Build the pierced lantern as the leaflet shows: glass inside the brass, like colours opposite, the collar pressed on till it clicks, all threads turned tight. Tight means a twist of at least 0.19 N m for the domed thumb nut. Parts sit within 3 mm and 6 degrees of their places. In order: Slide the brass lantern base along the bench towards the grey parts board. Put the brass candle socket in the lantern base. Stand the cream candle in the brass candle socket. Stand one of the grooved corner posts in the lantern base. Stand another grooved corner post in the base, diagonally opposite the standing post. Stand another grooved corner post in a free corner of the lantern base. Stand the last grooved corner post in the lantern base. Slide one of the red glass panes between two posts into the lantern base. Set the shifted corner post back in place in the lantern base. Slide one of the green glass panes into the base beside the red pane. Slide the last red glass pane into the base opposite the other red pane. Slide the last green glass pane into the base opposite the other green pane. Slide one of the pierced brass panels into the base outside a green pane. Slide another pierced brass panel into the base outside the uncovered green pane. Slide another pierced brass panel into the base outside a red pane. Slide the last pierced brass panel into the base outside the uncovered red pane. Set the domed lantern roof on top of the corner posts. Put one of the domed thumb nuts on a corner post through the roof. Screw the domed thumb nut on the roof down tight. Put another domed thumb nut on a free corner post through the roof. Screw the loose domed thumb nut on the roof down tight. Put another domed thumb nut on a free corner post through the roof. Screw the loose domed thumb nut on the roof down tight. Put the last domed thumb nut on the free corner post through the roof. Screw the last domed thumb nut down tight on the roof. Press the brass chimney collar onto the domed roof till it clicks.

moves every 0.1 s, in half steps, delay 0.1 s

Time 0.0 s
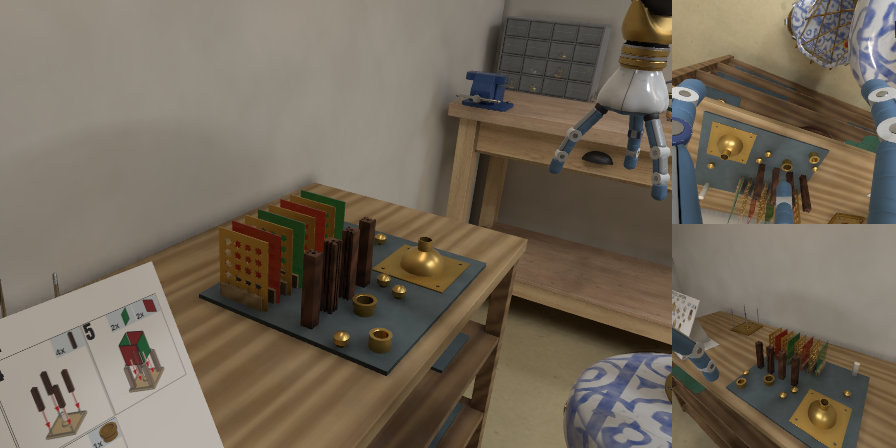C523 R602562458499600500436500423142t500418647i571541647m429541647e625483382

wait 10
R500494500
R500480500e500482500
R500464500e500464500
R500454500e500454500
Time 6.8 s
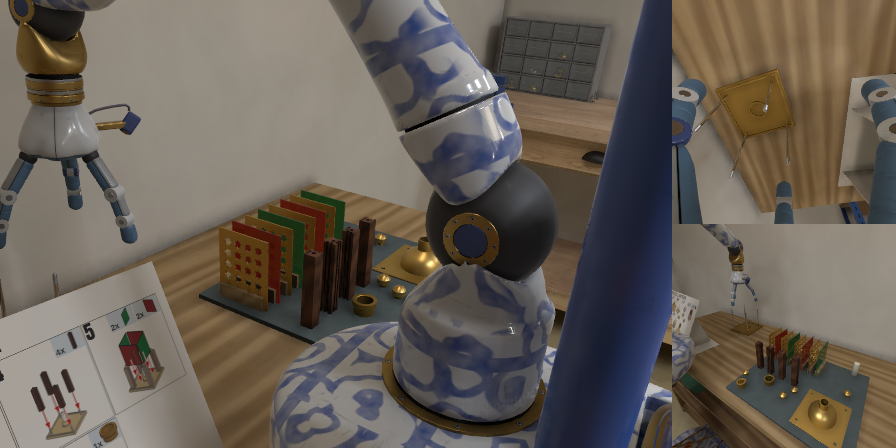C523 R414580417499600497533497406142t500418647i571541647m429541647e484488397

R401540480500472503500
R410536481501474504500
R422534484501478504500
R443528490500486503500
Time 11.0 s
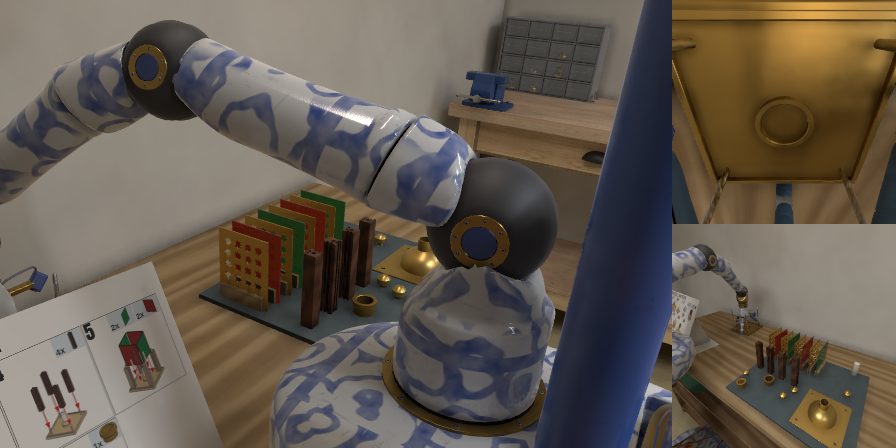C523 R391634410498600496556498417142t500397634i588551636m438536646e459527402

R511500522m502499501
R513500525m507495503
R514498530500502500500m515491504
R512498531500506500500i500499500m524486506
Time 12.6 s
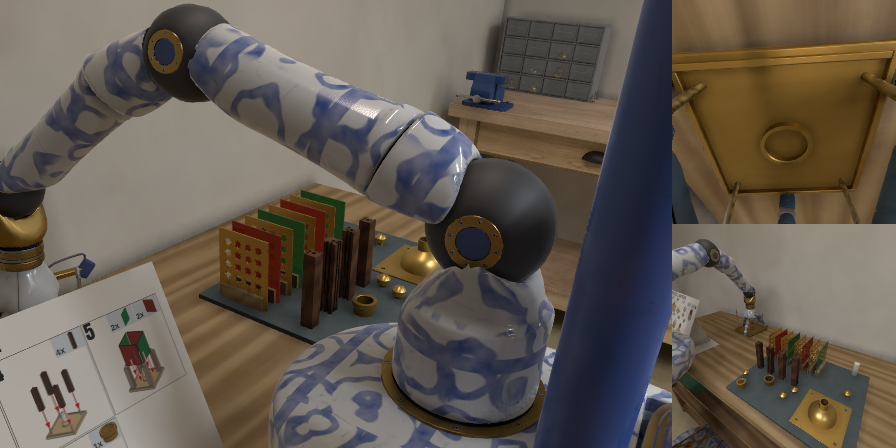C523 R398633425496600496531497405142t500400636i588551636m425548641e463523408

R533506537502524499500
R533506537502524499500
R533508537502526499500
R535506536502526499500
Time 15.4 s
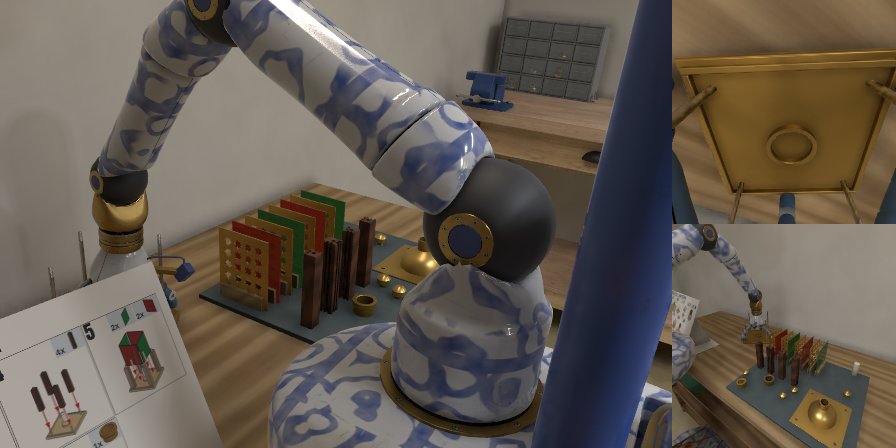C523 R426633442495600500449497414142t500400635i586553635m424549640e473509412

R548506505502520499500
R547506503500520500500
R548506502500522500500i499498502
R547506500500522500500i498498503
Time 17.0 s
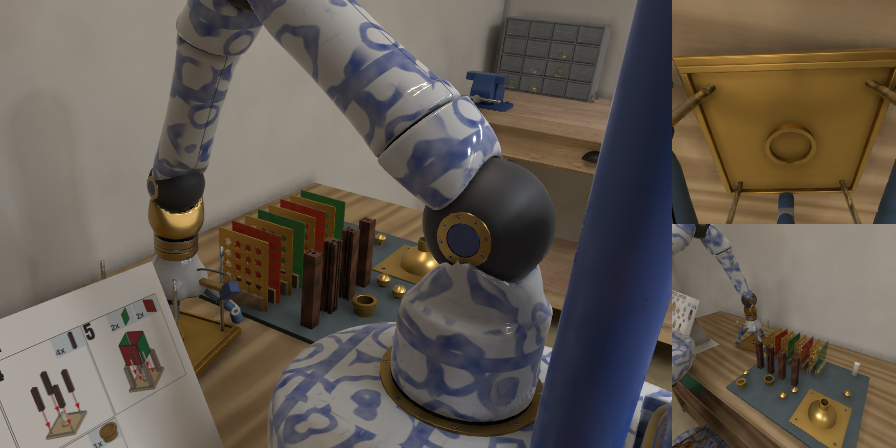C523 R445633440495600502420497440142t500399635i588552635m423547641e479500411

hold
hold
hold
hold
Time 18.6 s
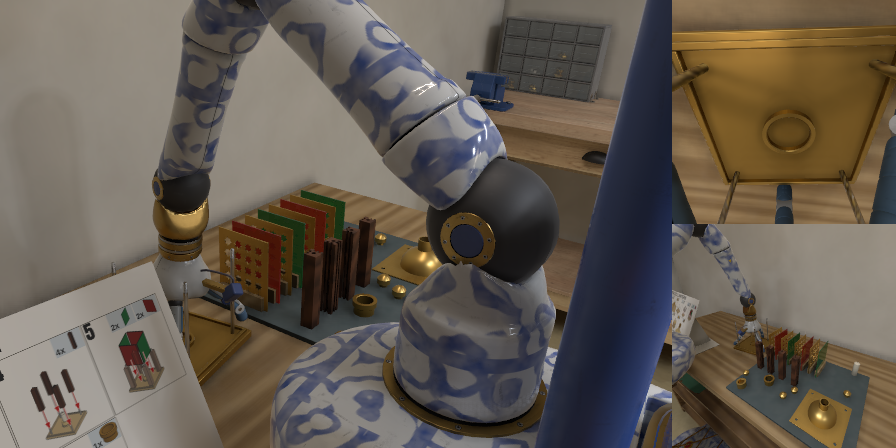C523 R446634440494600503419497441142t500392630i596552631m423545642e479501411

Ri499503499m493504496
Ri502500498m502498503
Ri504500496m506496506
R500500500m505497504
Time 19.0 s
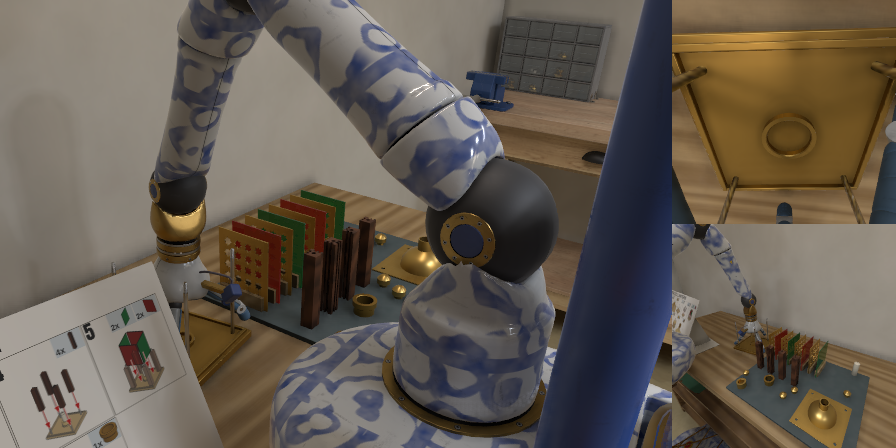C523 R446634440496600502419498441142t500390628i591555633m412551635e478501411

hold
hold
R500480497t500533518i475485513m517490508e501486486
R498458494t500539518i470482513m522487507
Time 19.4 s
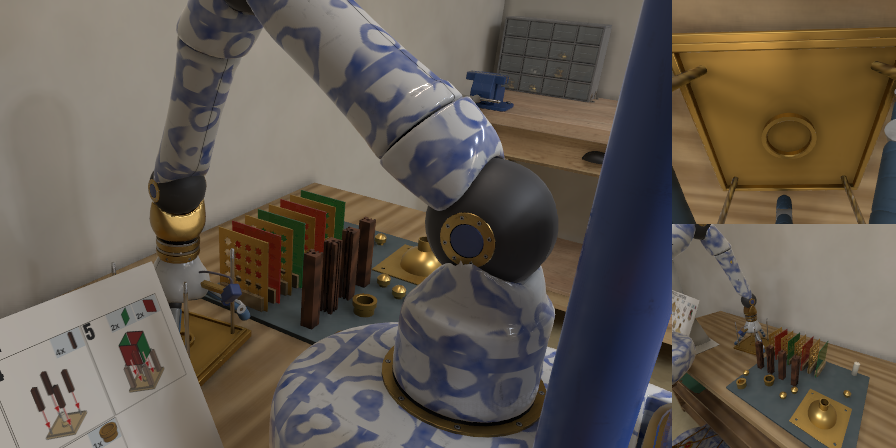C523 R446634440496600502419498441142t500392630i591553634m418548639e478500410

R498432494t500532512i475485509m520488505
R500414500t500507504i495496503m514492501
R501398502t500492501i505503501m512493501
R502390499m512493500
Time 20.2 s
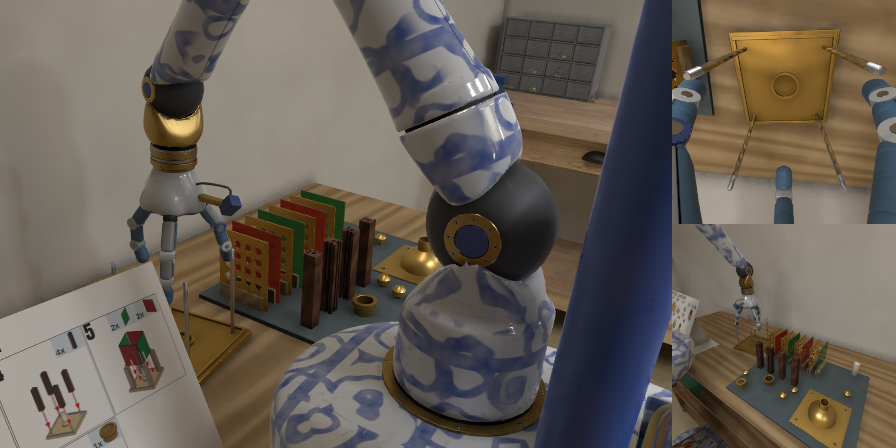C523 R445597439495600502420498441127t500418647i571541647m456525646e494480396

R500476503m510494500
Rm510494500
Rt500512503i486492505m510494498
Rt500535504i457475504m530483486
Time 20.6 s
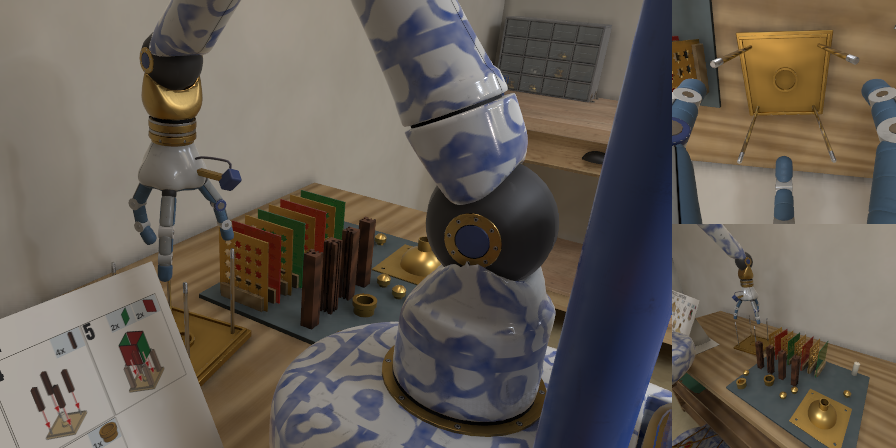C523 R445593439496600502420498441119t500418647i571541647m467519646e495479395

Rt500503499i499499499m501499501
Rt500497496i507504495
Rt500496496i511506495
Rt500510499i498499497
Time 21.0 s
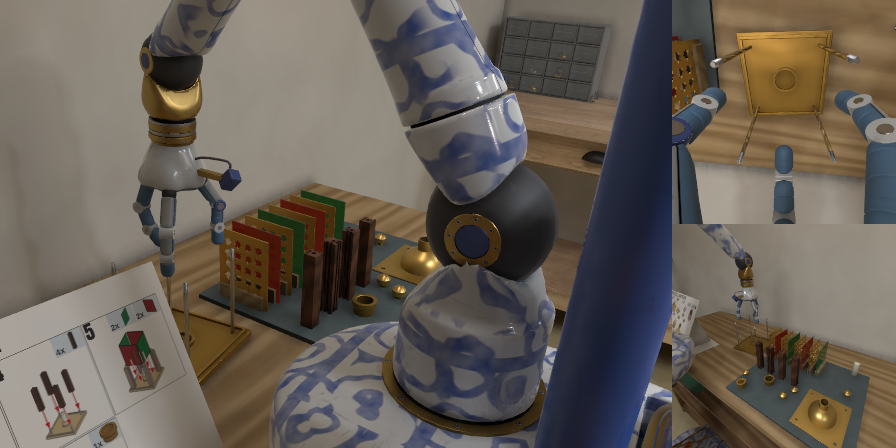C523 R445593439496600502420498441095t500431647i558534649m474515646e495479395

Rt500515500i493496499
Rt500516500i492495499
Rt500514500i491495500
R500498500t500510500i490494500
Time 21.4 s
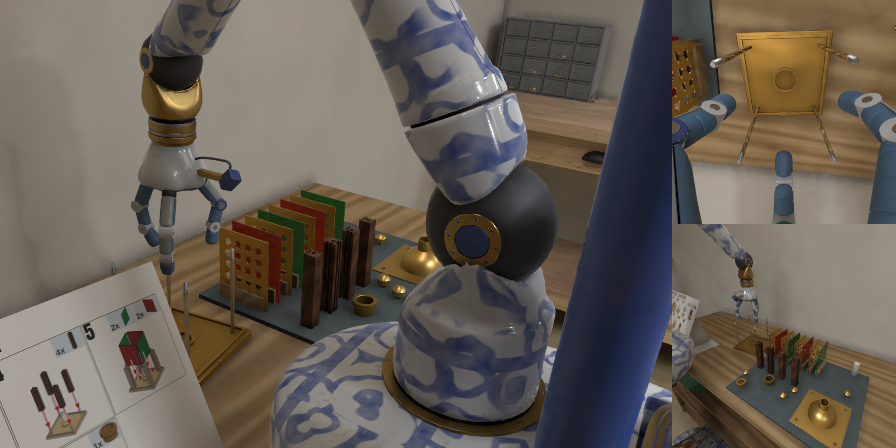C523 R445593439496600502420498441082t500446647i552530647m471516647e495479395

R503484500500502500500t500511500i490494500
R511468501500506500500t500512500i490494500
R539468504500518500500t500506500i490494500
R570480507499532498500t500505500i489494500
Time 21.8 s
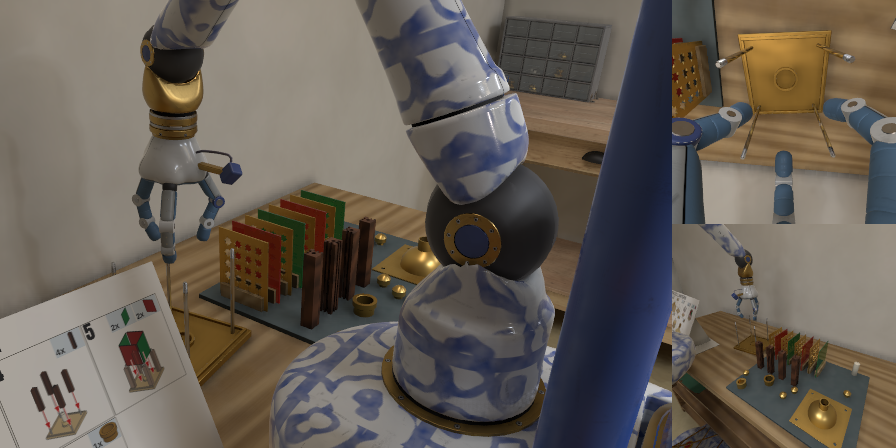C523 R447588439496600502418498443060t500463647i539522647m471516647e499477393

R593496509497544500500t500513496i486492496m514492494
R601510510497548500500t500531487i468481484m534481480
R607516511499550498500t500499501i499500501m497502501
R607516511497550497500t500487504
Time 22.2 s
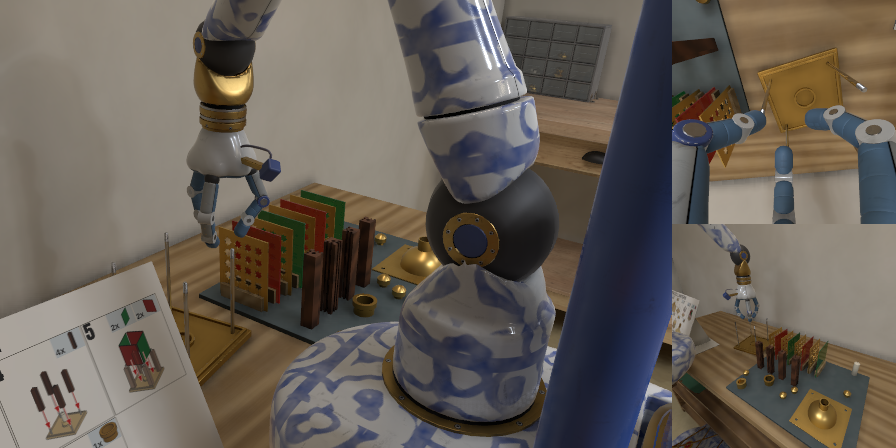C523 R467588441496600502404497472011t500485640i515508639m492505637e508472391

R608514510497550497500
R607514511497550497500t500494501
R608516512499550498500i502501500
R607518511499550498500e515498506
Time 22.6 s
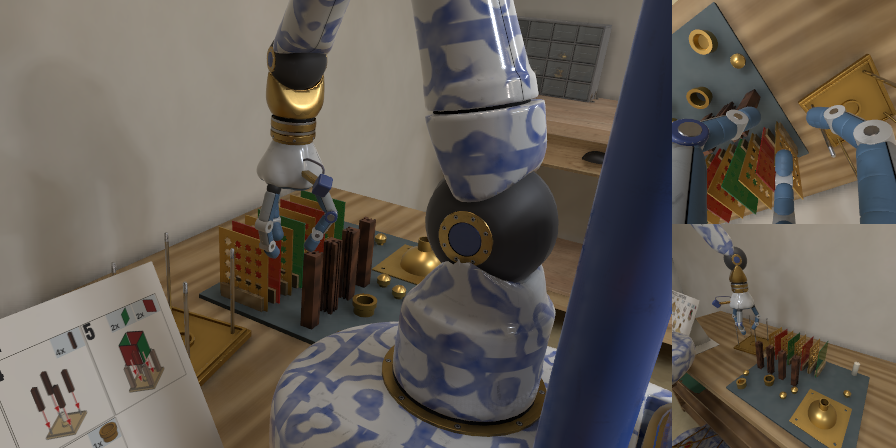C523 R490592444498600501401498510049t500467646i528517647m472516647e515470392

R604524511497550497500
R600532512497548497500
R590552512497542497500
R574572509500534497500
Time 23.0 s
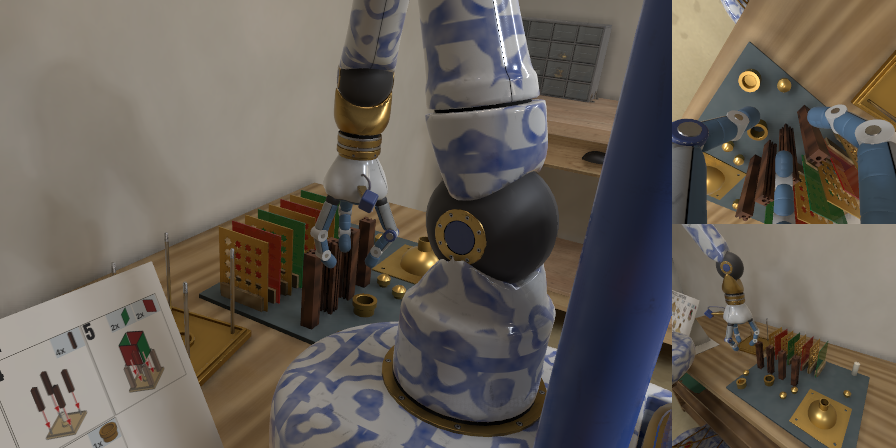C523 R512598447498600500411499545050t500467646i528517647m472516647e516472398

R551582505500524497500
R530578502500514497500
R513564500500506500500
R503544500
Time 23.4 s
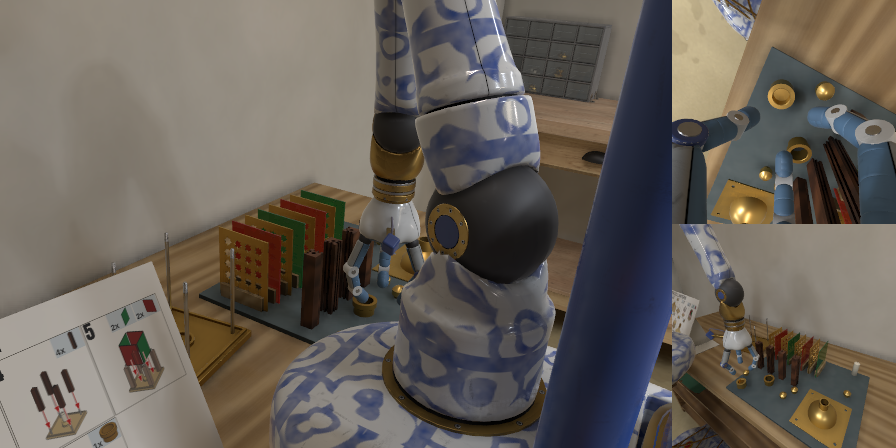C523 R522615448500600500419500558050t500467646i528517647m472516647e514480414

R500522500
R500508500
R500500500
hold
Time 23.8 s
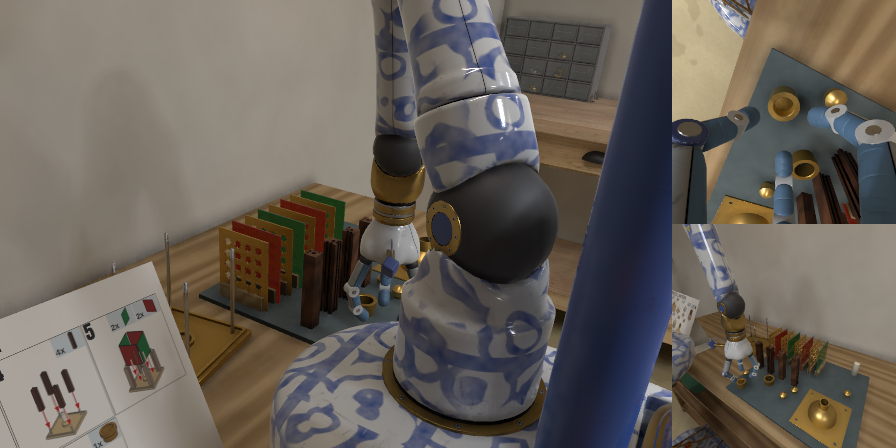C523 R522619448500600500419500558050t500467646i528517647m472516647e515482417

hold
hold
B498501500
B493505500
B488509500
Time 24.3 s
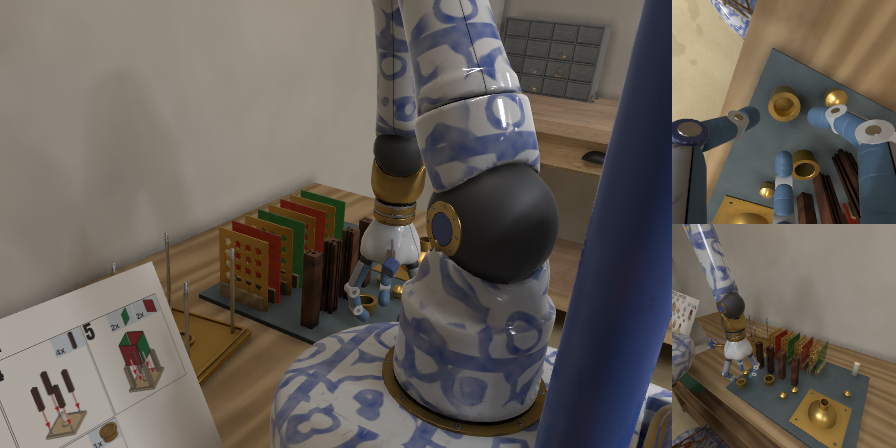C523 R523619447500600500419500558050t500467646i528517647m472516647e516482415

B487510500
hold
hold
hold
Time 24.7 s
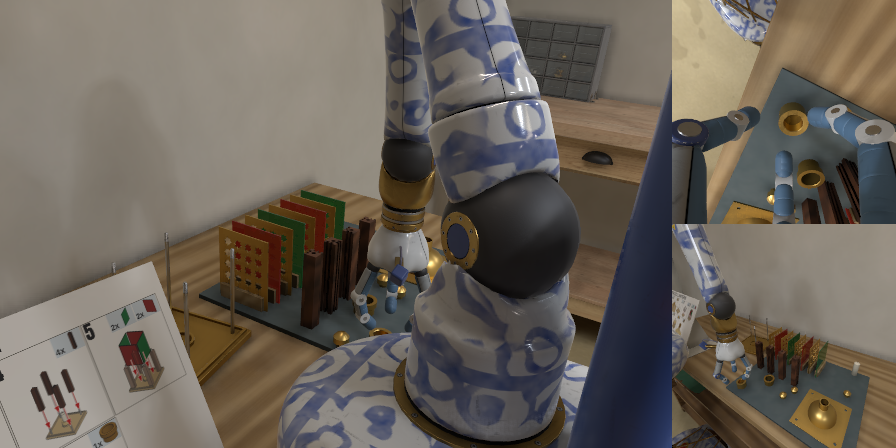C523 R524619442500600500419500558050t500467646i528517647m472516647e517482411

hold
hold
hold
R498502501
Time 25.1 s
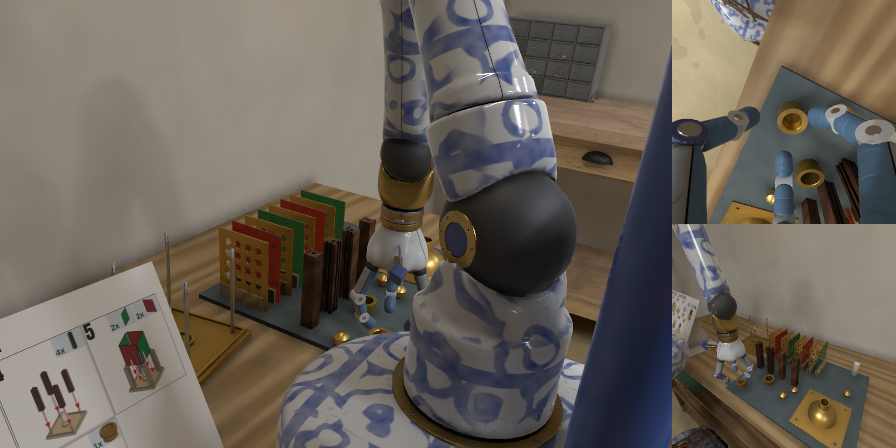C523 R524619443500600500419500558050t500467646i528517647m472516647e517482412

R497510505
R490520510
R489532512
R492538509
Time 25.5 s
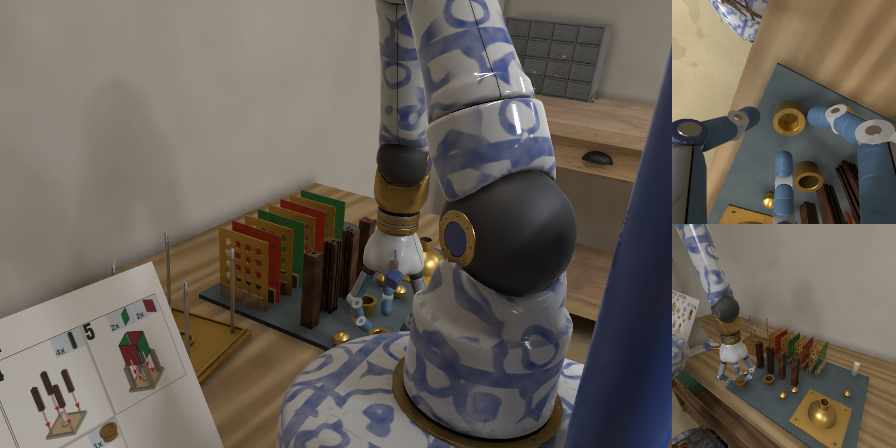C523 R523623444500600500419500558050t500467646i528517647m472516647e516485416

R495534507
R497524503
R500512500
hold
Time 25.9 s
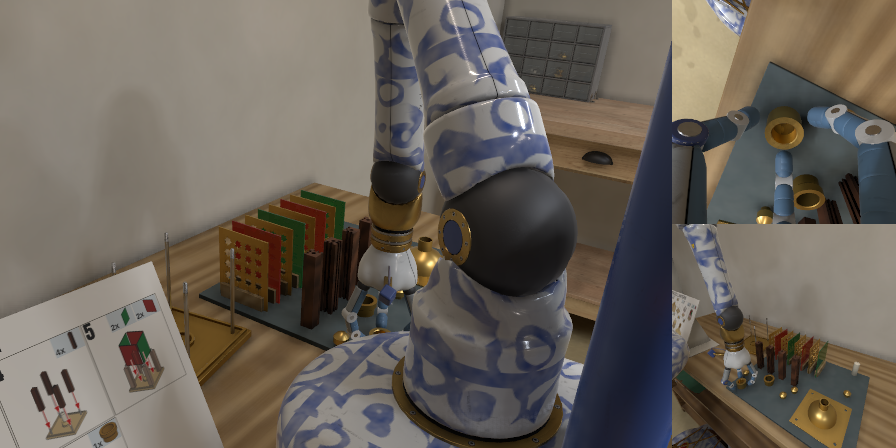C523 R522629445500600500419500558050t500467646i528517647m472516647e517489421

hold
hold
Rt500505500i496497500m505497500
hold
Rt500505500i496498500
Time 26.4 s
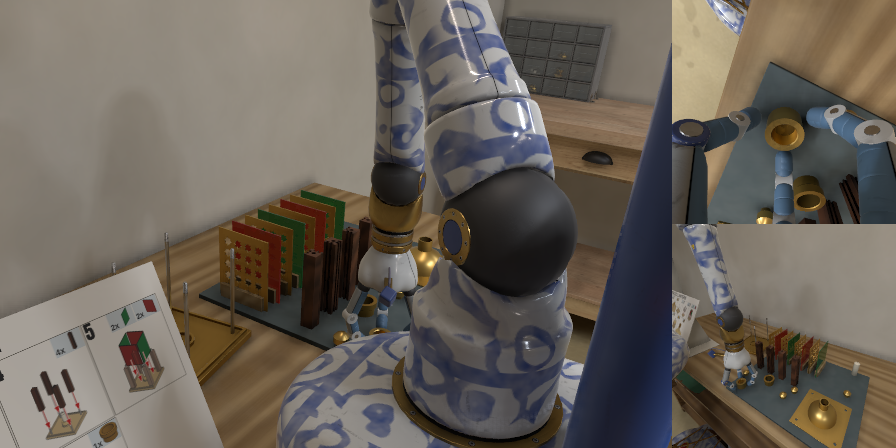C523 R522629445500600500419500558043t500471646i526515647m475515647e517489421

Rt500504500i496498500m505497500
Rt500504500i496498500m505497500
Rt500504500i496498500m505497500
Rt500504500i496498500m502499500
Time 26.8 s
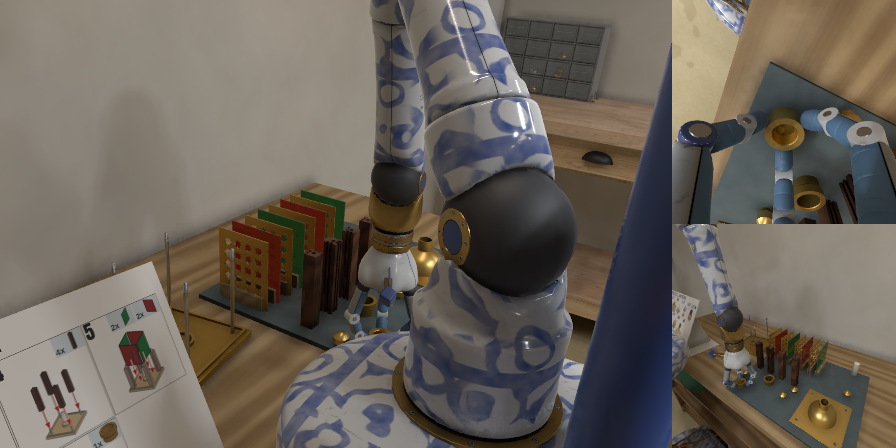C523 R522629445500600500419500558033t500475646i522513647m479512647e517489421

Rt500501500i499499500m502499499
Rt500505498i493496497m508495496
Rt500509496i487492494m514492493
Rt500513494i483490491m518490491
Ri484491492
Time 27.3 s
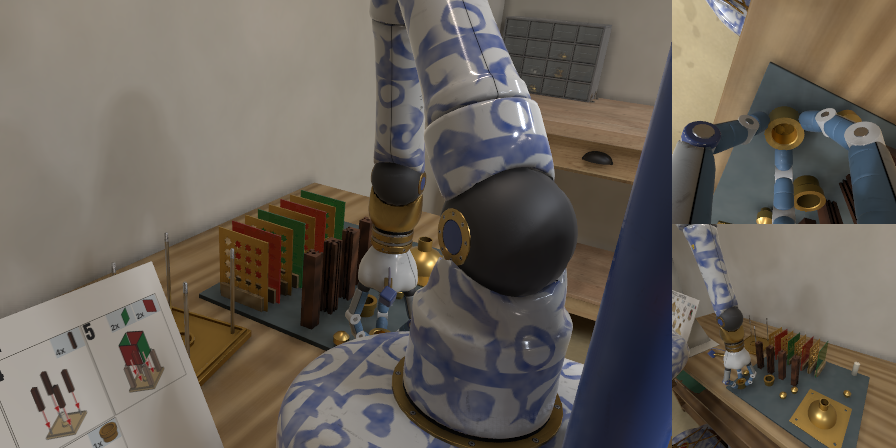C523 R522629445500600500419500558029t500477646i520512646m481511646e517489421

hold
Rm516491492
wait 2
R500480500
R500458500
R499432498
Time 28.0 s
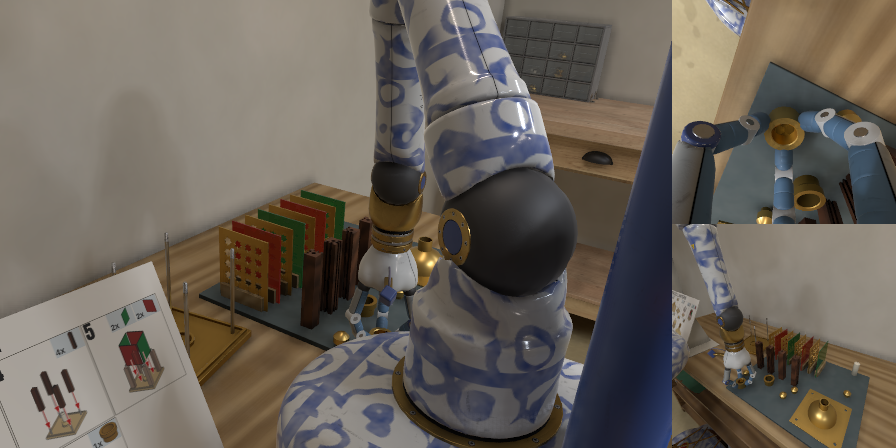C523 R522626445500600500419500558029t500477646i520512646m481511646e516486417

R494414499
R479404499499502498500
R462402498500504497500
R439412498500506497500
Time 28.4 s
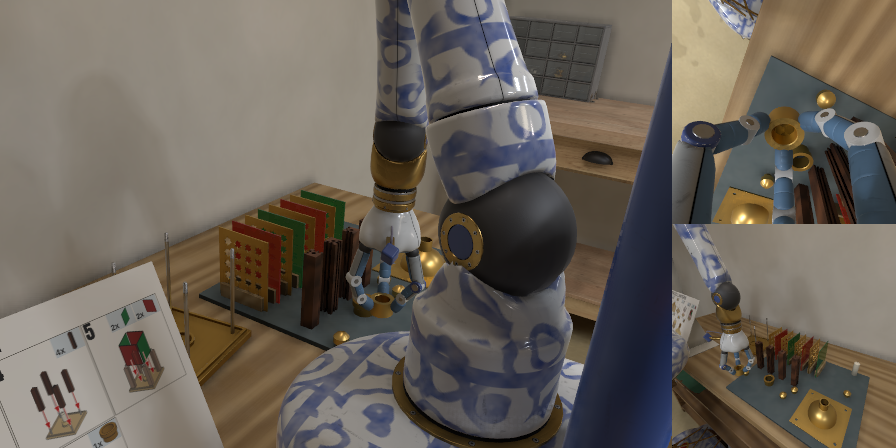C523 R519608445500600500419500559029t500477646i520512646m481511646e514475399

R421428498500508500500
R406450499500510500500
R399466497500512500500
R392474495500512500500
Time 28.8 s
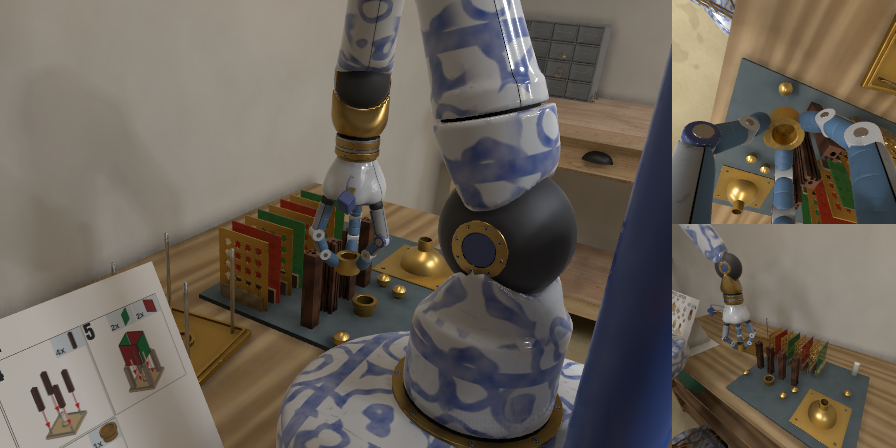C523 R502594444500600500423500564029t500477646i520512646m481511646e511473388

R390476495498512501500
R391478496498510501500e455514485
R391480496501510502500
R392480495501512502500
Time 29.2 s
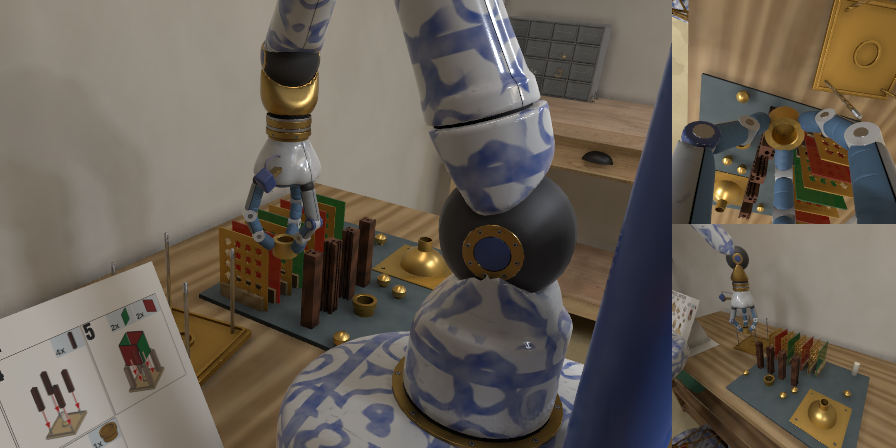C523 R478589443501600500429501570029t500477646i520512646m481511646e502475385

R394482496501512502500
R392498495500512503500
R395518495498510501500
R415548497500508500500
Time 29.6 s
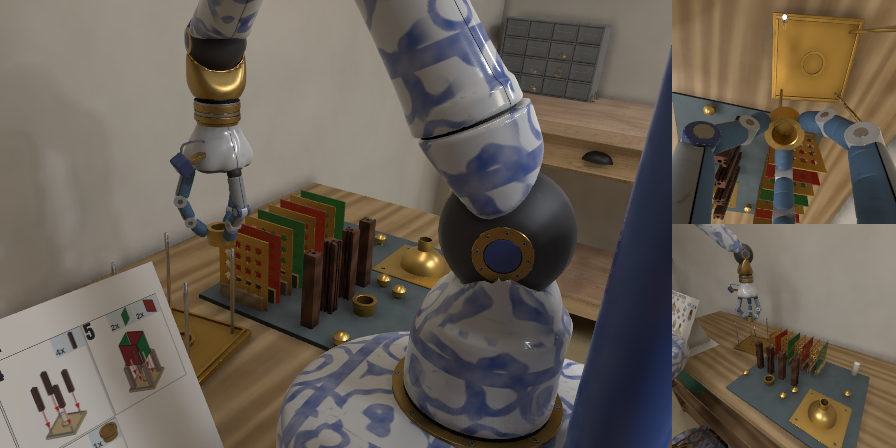C523 R455588441500600500435501576029t500477646i520512646m481511646e490482385

R439578498501506502500
R466598499
R487604500501502502500
R498598501
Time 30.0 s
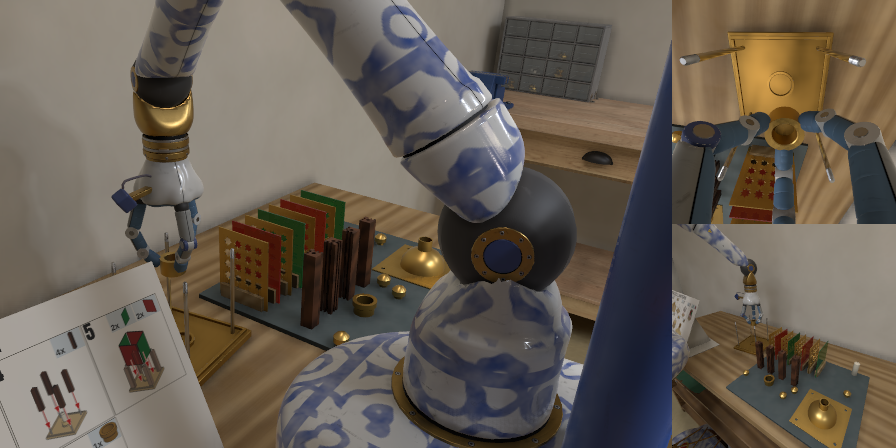C523 R444605441501600500438501579029t500477646i520512646m481511646e479493389

R501586502e469544522
R503566500e478534518
R503544500e487524513
R503520500e495510507
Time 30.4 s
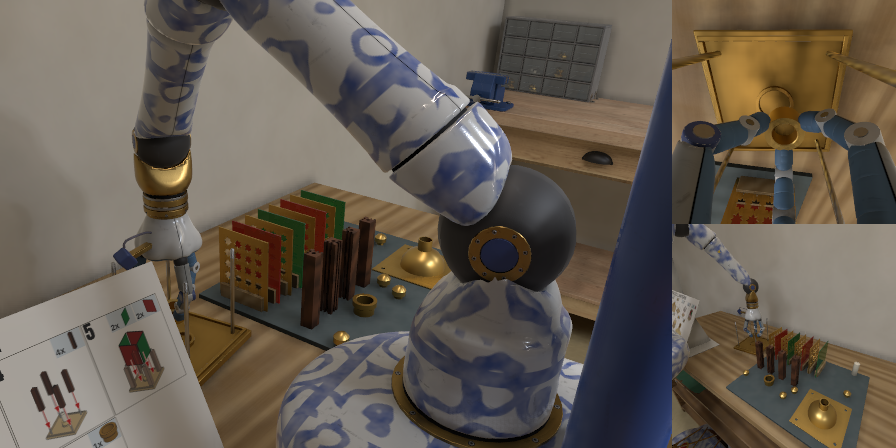C523 R443622441501600500439501579029t500477646i520512646m481511646e473501394

Re498502501
hold
hold
R506500495500500503500
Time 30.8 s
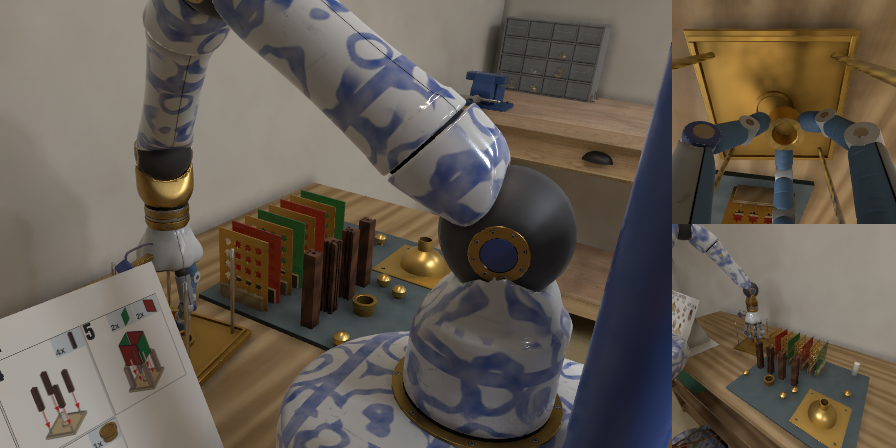C523 R444623441501600500439500579029t500477646i520512646m481511646e473502394

R511500488498500504500
R513498487
R508498491498500501500
R506500495498500501500
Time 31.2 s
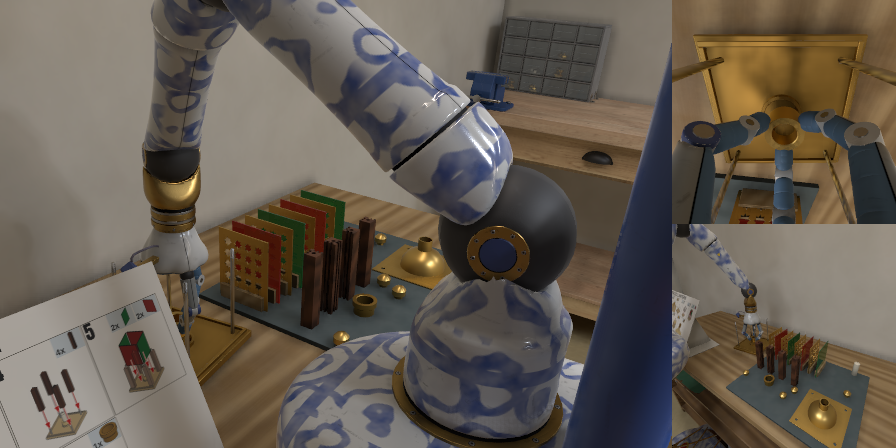C523 R446623439498600499439500579029t500477646i520512646m481511646e475500394

hold
hold
hold
R500500500
R500506500
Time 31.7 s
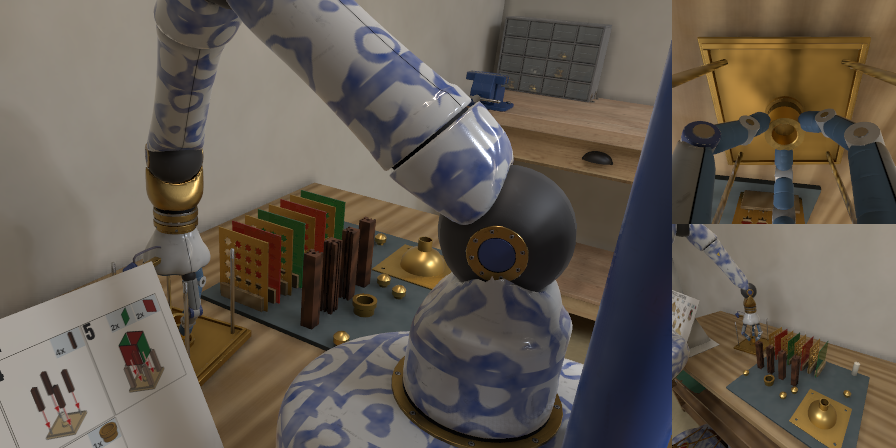C523 R446624439498600499439500579029t500477646i520512646m481511646e475499394

R500510500
R500510500
R500510500
R500510500
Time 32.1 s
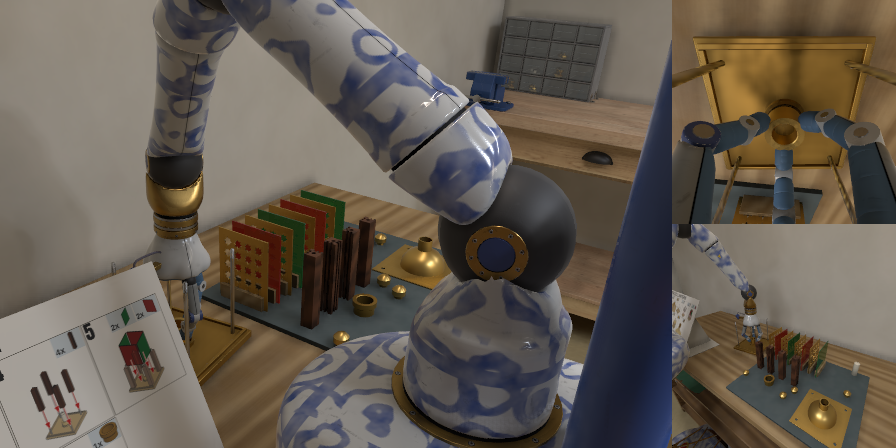C523 R446626439498600499439500579029t500477646i520512646m481511646e474501395

R500510500
R500510500
R500508500
R500498500
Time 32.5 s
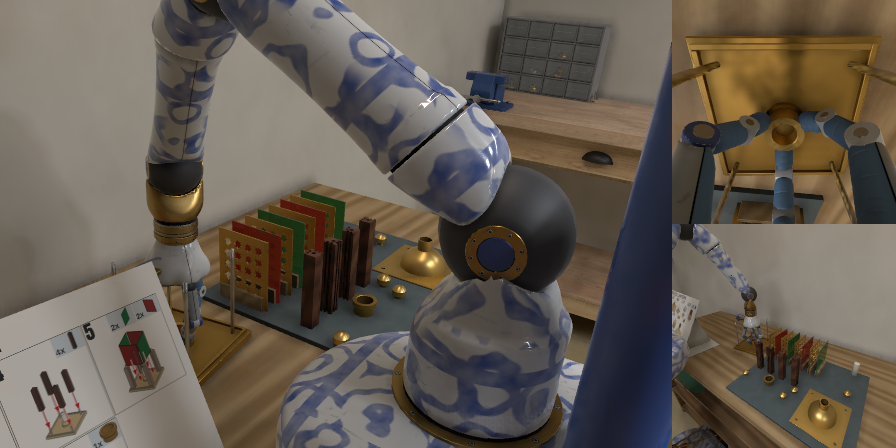C523 R446628439498600499439500579029t500477646i520512646m481511646e474502396

Ri484491492m516492493
hold
hold
hold
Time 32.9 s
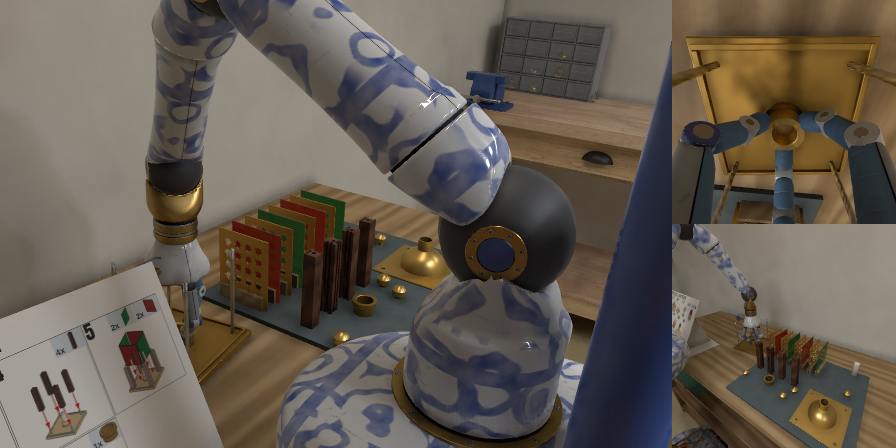C523 R446628439498600499439500579029t500477646i520512646m481511646e474502396

hold
R502500499t500510496i486492493m514493494
Rt500504499i494497498m506497498
Rt500499500i501500500m499500500
Rt500499500i501500500
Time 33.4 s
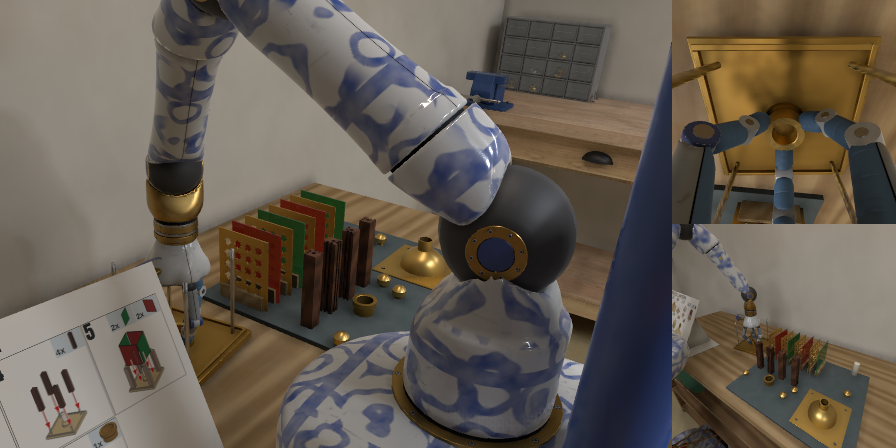C523 R446628438498600499439500579032t500476646i522513647m480512647e474502396

Rt500498500i501501500m499501500
Rt500498500i501501500m498501500
Rt500496500i503502500m496503500
Rt500493500i506503500m493504500
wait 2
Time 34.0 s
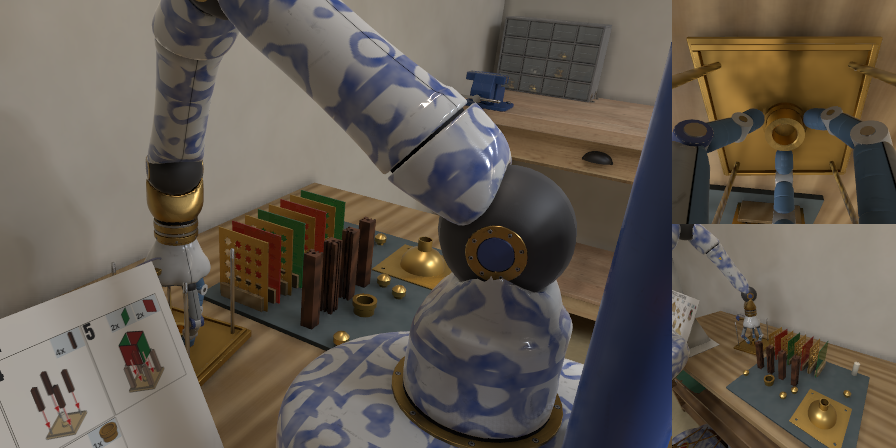C523 R446628438498600499439500579046t500469646i527516647m473516647e474502396

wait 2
Rt500499500
R501492502
R501482502
R500472500
